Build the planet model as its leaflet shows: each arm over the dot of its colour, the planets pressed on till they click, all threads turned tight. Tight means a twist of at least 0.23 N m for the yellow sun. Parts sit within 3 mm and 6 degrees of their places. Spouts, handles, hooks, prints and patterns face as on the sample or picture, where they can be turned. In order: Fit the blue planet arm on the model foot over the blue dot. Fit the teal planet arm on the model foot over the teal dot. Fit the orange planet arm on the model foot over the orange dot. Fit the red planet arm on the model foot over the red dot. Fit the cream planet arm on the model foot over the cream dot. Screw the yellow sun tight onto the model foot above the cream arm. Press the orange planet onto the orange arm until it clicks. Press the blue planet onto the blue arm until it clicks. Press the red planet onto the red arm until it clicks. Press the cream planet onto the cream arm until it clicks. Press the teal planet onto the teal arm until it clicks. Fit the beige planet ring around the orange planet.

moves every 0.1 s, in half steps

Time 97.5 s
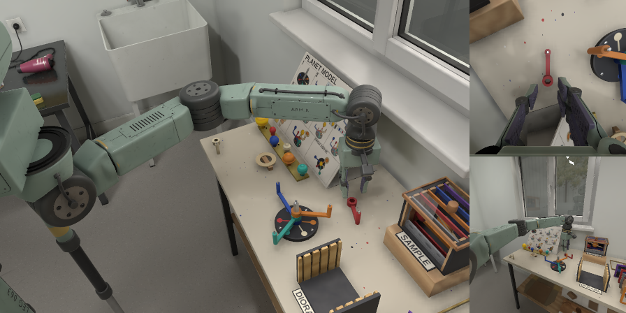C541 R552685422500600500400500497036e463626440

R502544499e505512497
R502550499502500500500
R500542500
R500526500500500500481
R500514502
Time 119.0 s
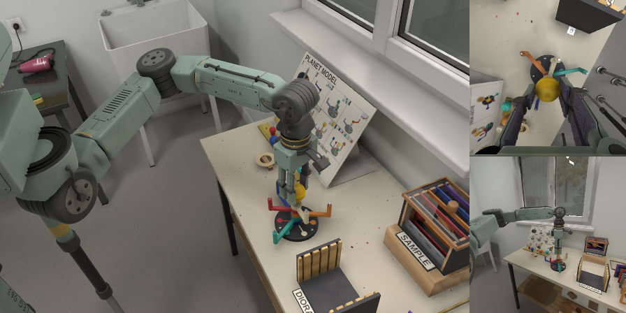C541 R514668408500600500425500434042e439612457

hold
hold
R502500500500522500500
R502500500500548500500e500506502
R502500500500576500500
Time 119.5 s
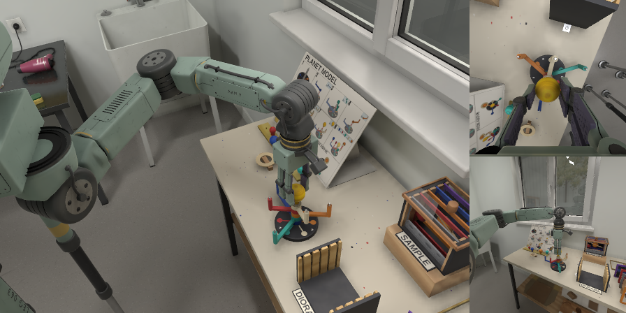C541 R514668408500600500415500447042e439613457

R502500500500598500500e502510500
R502500500500606500500
R502500500500610500500e502512500
R502500500500610500500
R502500500500610500500e504510499
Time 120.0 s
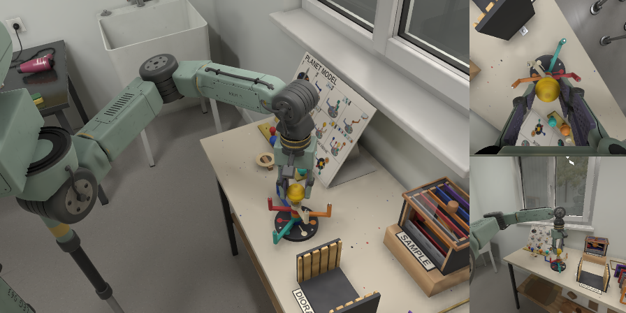C541 R515668408500600500407500538042e439617457

R502500500500608500500
R500500498500608500500
R500500498500610500500e504512499
R500500498500610500500
R500500500500610500500e502504499
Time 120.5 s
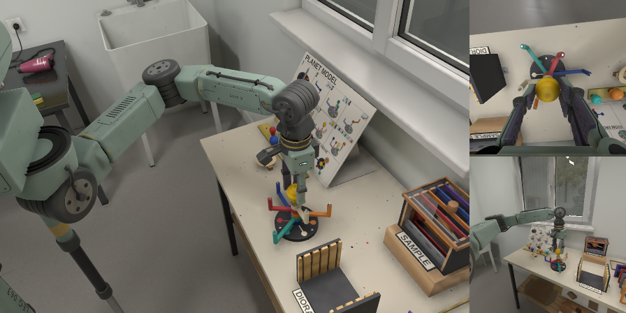C541 R515668408500600500481500598042e440620457

R500500500500608500500
R500500500500610500500e502504499
R500500500502612500500
R498500500500610500500
R498500500500608500500e500506500
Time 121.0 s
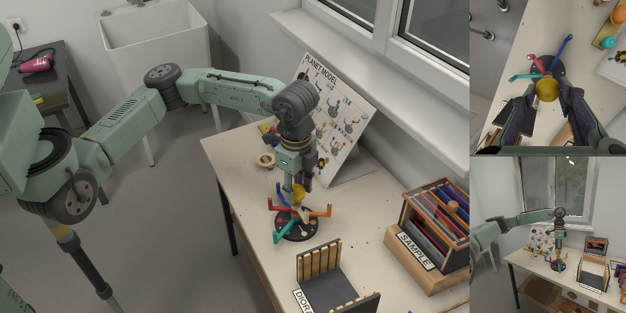C541 R515668408500600500572500569042e440622457

R498500501502610500500
R500500502502610500500e500506502
R500500502500608500500
R500500502500612500500e496476501
R500500502502610500500e496472501
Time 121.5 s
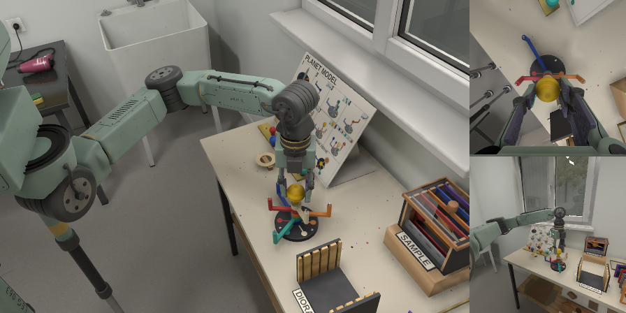C541 R515668408500600500597500476042e440622457

R500500502500608500500e496486501
R499500504500608500500
R499500504500608498500e500508500
R501500502500610498500
R501500502500610500500e500506500
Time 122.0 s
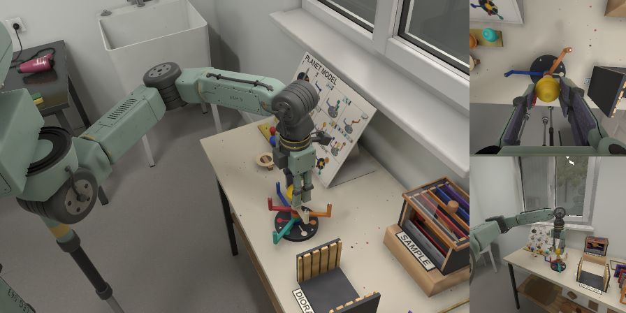C541 R514668408500600500533500406042e440622457

R501500502500610498500
R501500502500604498500e498504501
R501500502500588500500
R501500502500564500500
R501500502500534500500
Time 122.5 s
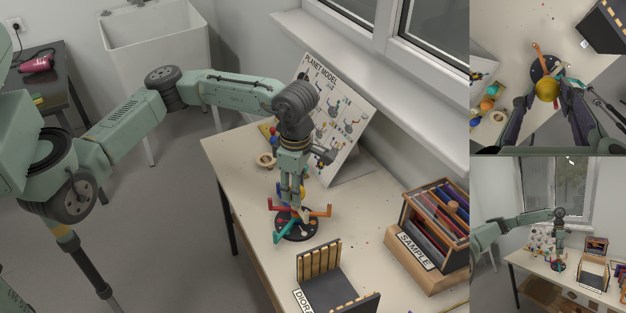C541 R514668408500600500452500412042e440624457

hold
hold
hold
R502500500500496500510
R504498501500486500509e506522499
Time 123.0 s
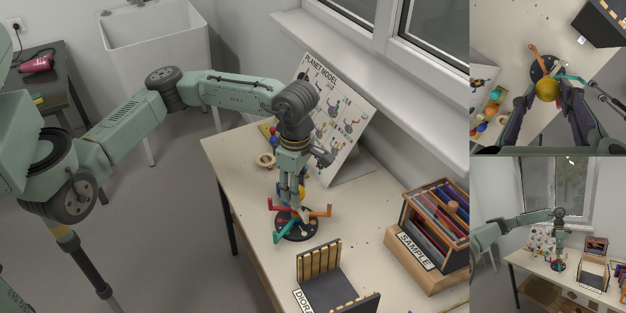C541 R514668408500600500448500415043e440624457

R502498500500450500500e496480501
R500502500500412500500e489454503
R498498501500394498500
R500498500500392500500e496484501
R500502500500390500500
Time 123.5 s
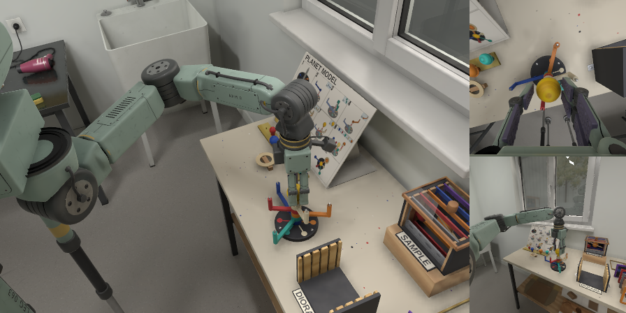C541 R515668408500600500518500402051e439619457

R500500500500390500500e498486500
R498500500500390500500
R500500500500392500500e498484500
R500500498500390500500
R500500500500390500500
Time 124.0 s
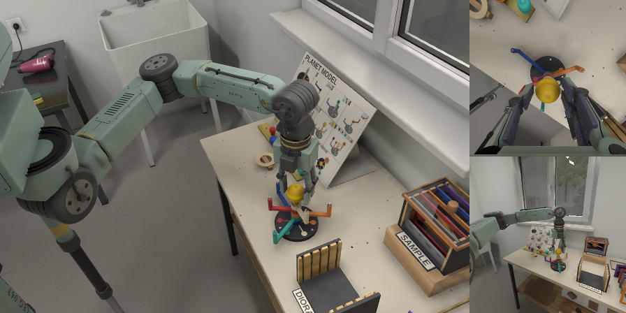C541 R515668408500600500596500471051e439615457

R498500500500390500500e498488500
R500500500500390500500e496480499
R500500500500392500500
R500500500500390500500e496484499
R500500500500390500500
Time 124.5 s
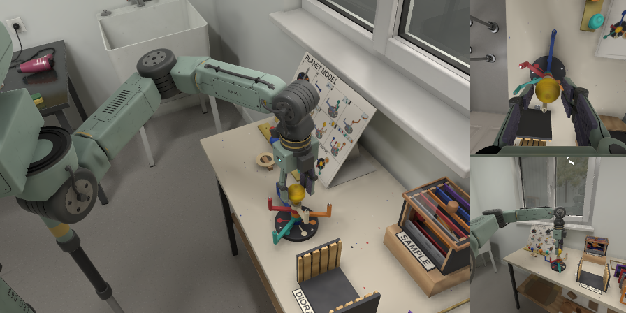C541 R515668408500600500582500558051e439612457

R500500498500392500500e499482498
R500500498500392500500
R500498500500392500500
R500500500500390500500
R502500500500392500500
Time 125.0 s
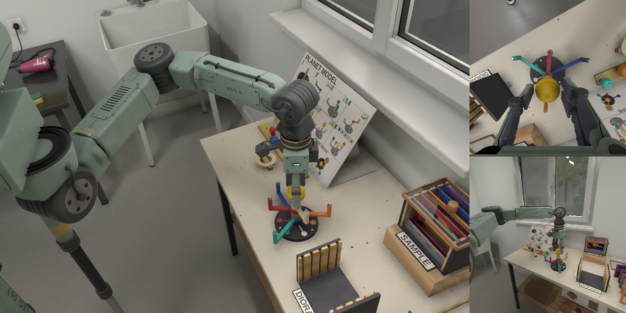C541 R515668408500600500496500600051e438608456

R502500500500392500500e497482497
R500500500500390500500
R500500500500388498500e495478497
R500500500500392500500
R500500502500392500500e498474493
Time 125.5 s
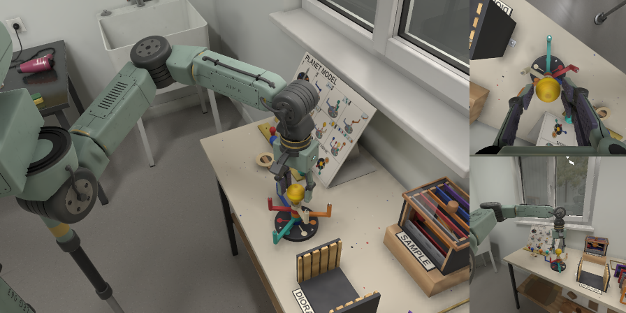C541 R515668408500600500414500551051e438604455

R502500500500392500500
R500498500500390500500e498470491
R500500500500388500500
R500500502500392500500e496470491
R500500500500398500482
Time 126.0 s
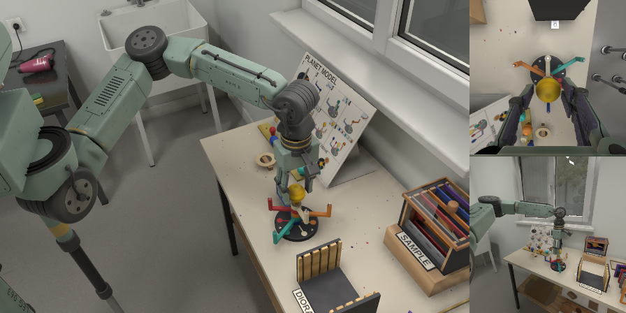C541 R515668408500600500411500455051e437596453

R500498500500432498500
R500500500500468500500
R500502502500492500500
hold
hold
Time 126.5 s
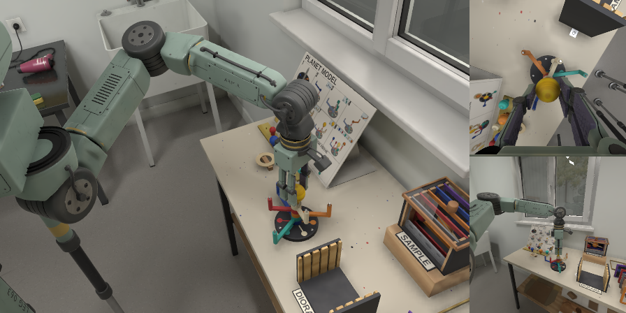C541 R515668408500600500429500429042e437594452

hold
hold
R502500500500522500500
R502500500500548500500e501510504
R502502500500578500500
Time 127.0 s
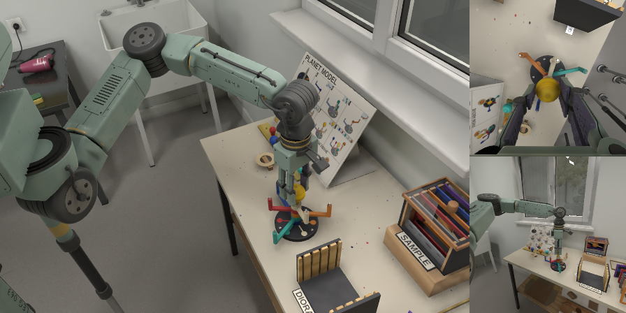C541 R515668408500600500419500441042e437595453

R502502500500600500500e502526509
R502502500500608500500
R502502500500610500500e502528509
R502502500500612500500
R502502500500612500500e502524507
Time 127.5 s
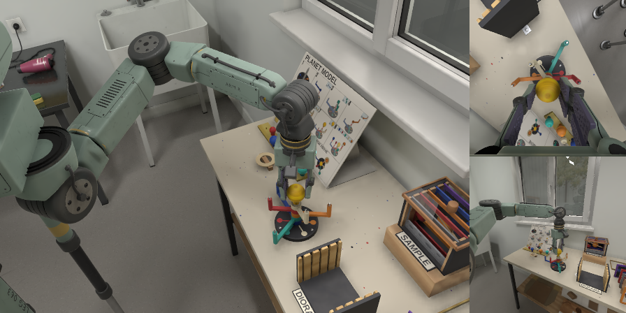C541 R515668408500600500405500531042e437602455

R502502500500612500500
R500502500500612500500e503524505
R500502500500612500500
R500502500500612500500e503522503
R500502500500610500500
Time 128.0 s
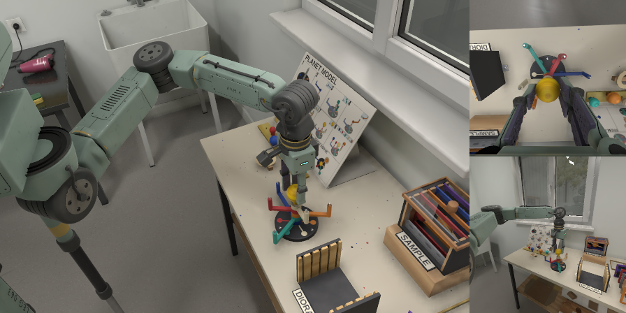C541 R515668408500600500475500597042e438608456

R500502500500610500500e503520503
R500502500500610500500
R500502500500612500500e501516502
R500502500500610500500
R500502500500610500500e502512500
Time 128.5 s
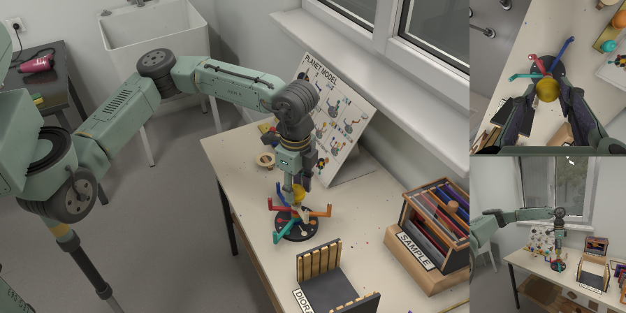C541 R515668408500600500569500573042e439613457

R500502502500608500500
R500502502500610500500
R500502502500610500500e502512500
R500502500500610500500
R500502500500608500500e502510500
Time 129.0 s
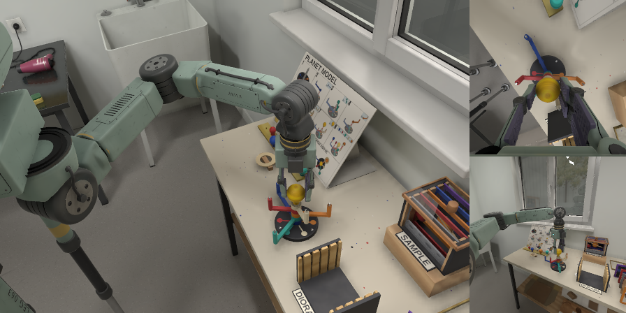C541 R515668408500600500598500482042e439617457

R500502502500610500500
R500502502500610500500e502512500
R500502502500612500500
R500502502500610500500e502512500
R502502500500608500500
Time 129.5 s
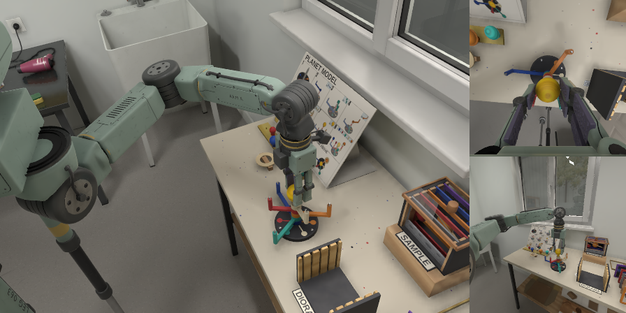C541 R515668408500600500538500407042e440620457

R502502500500610500500e500506500
R501502502500606500500
R501502502500588500500
R501502502500564500500e500502500
R501502502500534500500
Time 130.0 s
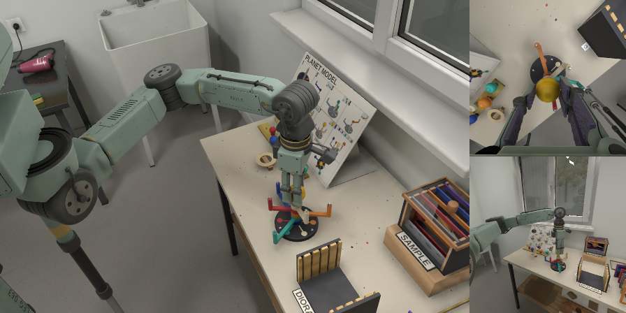C541 R515668408500600500457500410042e440622457

R501502502500512500500
hold
hold
R501502502500496500510
R501502502500486500500
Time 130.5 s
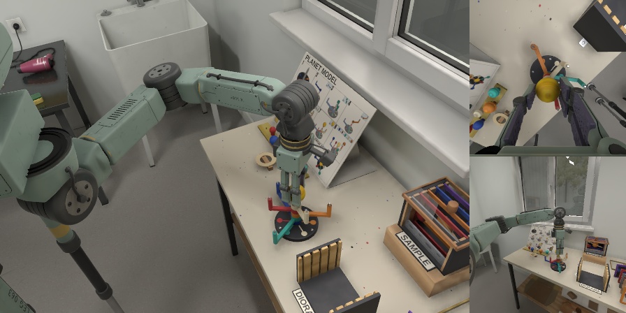C541 R515668408500600500453500412043e440622457

R500502502500450500500
R500500500500412500500e498494501
R500500498500394500500
R500500500500394500500e496486501
R498502500500392500500
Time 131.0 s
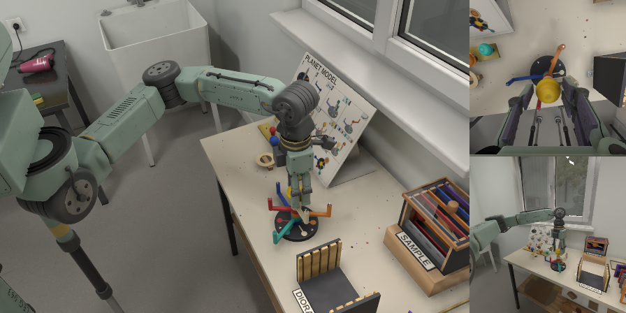C541 R515669408500600500532500405052e440620457

R500498500500392500500
R500498498500392500500e500490500
R500500500500390500500
R498500500500392500500e496486501
R498502500500392500500
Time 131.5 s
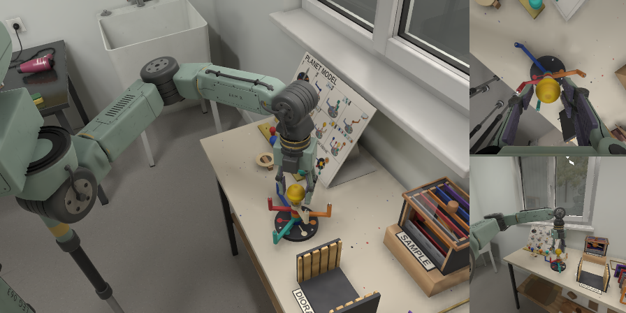C541 R514669408500600500597500475052e439618457

R500500500500392500500e498486500
R500500500500392500500
R500500500500392500500e499480498
R500500500500390500500
R500498500500392500500
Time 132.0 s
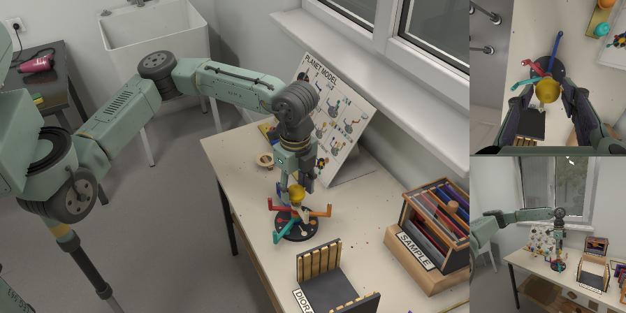C541 R514668408500600500573500568052e439614457

R500498498500394500500e499482498
R502500499500394500500
R502500500500392500500e499482498
R500502500500390500500
R500500500500390500500e497478497
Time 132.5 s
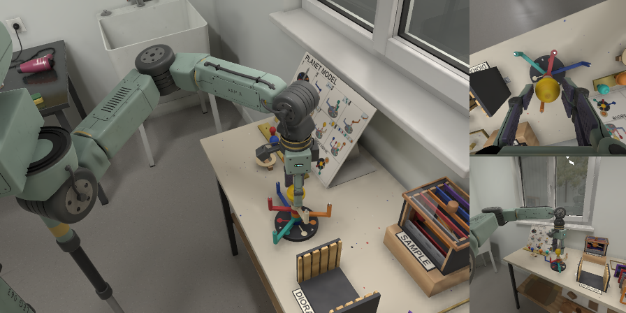C541 R515669408500600500484500599052e439610456

R500500500500392500500
R500500500500394500500e497480497
R500500500500390500500
R502498500500390498500e497476495
R500500502500392500500
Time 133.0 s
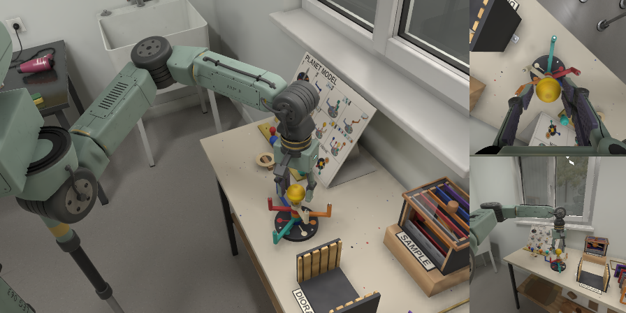C541 R515668408500600500409500541052e438604455

R500500502500392500500e495474495
R500500500500392500500
R500498500500390500500e496468491
R500500500500392500500
R500500500500400498481
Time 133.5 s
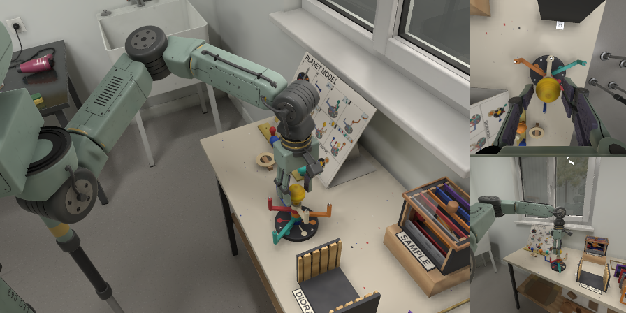C541 R515668408500600500415500447052e437597453

R500500500500432498500e497484495
R500500500500470500500
hold
hold
R502500500500522500500
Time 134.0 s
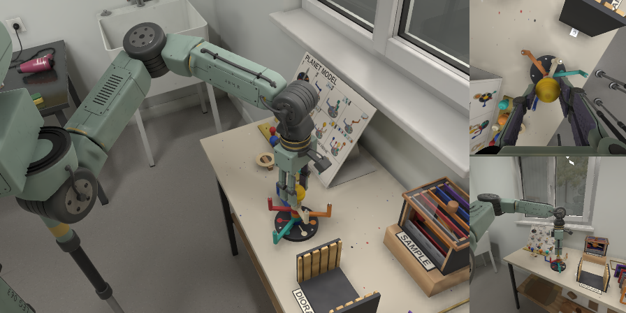C541 R515668408500600500428500430042e437595453

R502500500500548500500e501512504
R502500500500576500500
R502500500500600500500e502524509
R502500500500610500500
R502500500500612500500e502526507
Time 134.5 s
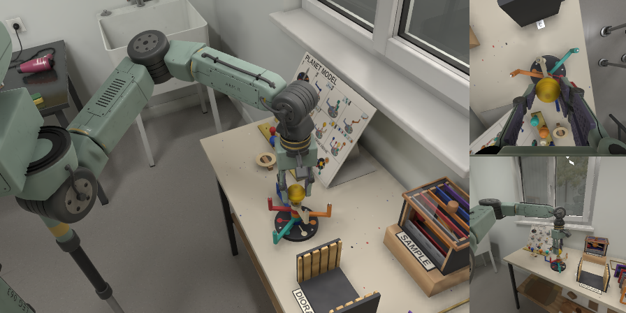C541 R515668408500600500400500502041e437600454

R502500500500610500500
R502500500500610500500e503522505
R502500500500612500500
R500500500500610502500e505522503
R500500500500614500500
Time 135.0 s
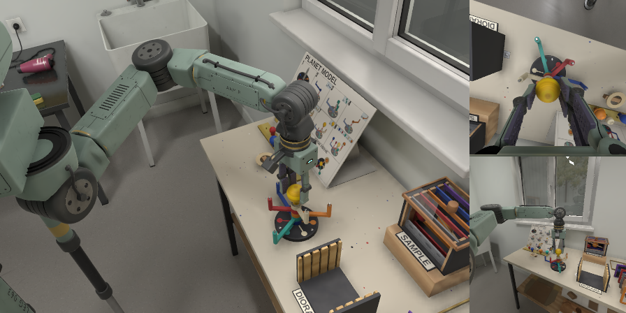C541 R515668408500600500447500585041e438606456

R500500500500614500500e503520503
R500500500500610500500
R500500500500610500500e504516501
R500500500502612500500
R500500500502608500500
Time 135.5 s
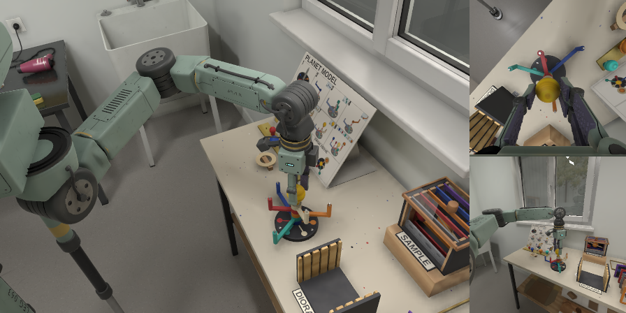C541 R515669408500600500544500590041e438612457

R500500500502608500500e504514501
R500500502500610500500
R500500502500610500500e502510500
R500500502500610500500
R500500500500610500500e502510500
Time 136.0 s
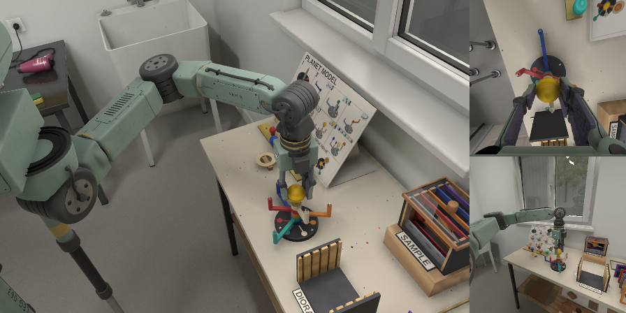C541 R515669408500600500599500512041e439616457

R500500502500612500500
R500500502500610500500e502512500
R500502502500610500500
R500502502500610500500e500506500
R501502502500610500500
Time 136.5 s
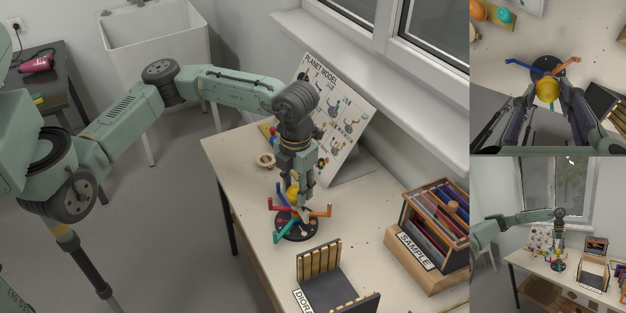C541 R515669408500600500563500423041e440619457

R501502502500608500500
R501502502500610500500e500512502
R501502502500608500500
R501502502500606500500e500504500
R501502502500586500500
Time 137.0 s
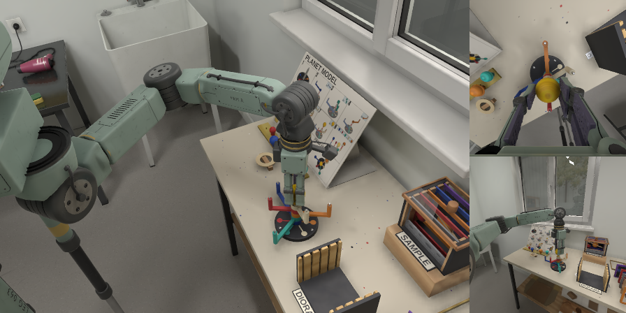C541 R515669408500600500472500404041e440622457

R501502502500564500500
R501502502500534500500
R501502502500514500500
hold
hold
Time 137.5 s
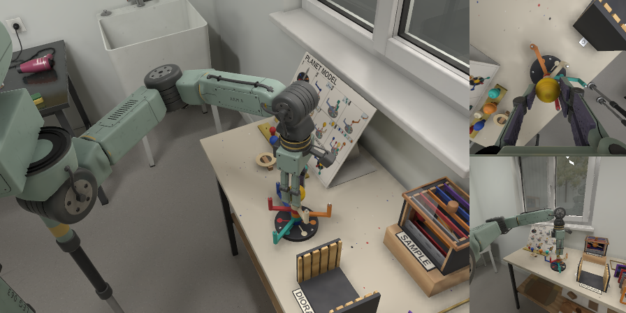C541 R515669408500600500451500413041e440623457

R501502502500494500510
R501502502500484500500
R500500500500450500500e498494501
R499500498500414500500e496486501
R500500500500398500500
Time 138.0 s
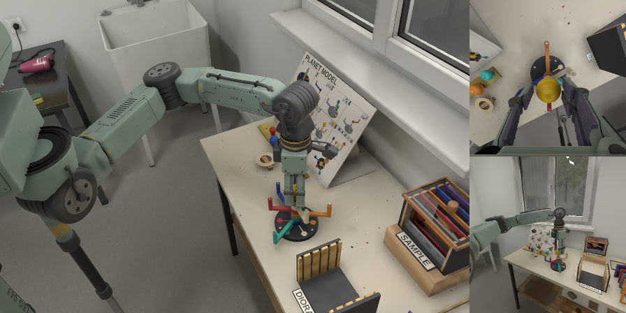C541 R515669408500600500492500400052e440621457

R500500500500390500500
R500496500500390498500e498490501
R498500500500394500500e498488501
R500502500500390500500e498484500
R500502498500390500500
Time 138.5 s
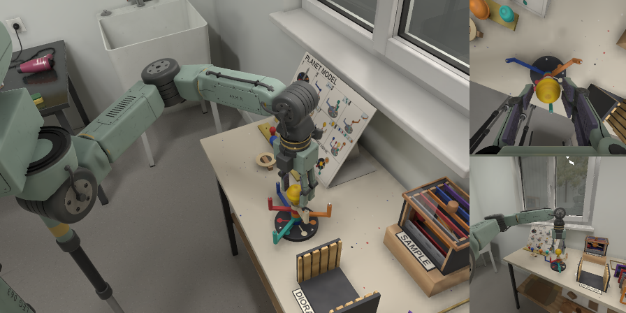C541 R515669408500600500580500440052e440619457

R500500500500390500500e496488501
R500498500500392500500
R500500500500394500500e496486501
R500500498500392500500
R500500500500390500500e496488501
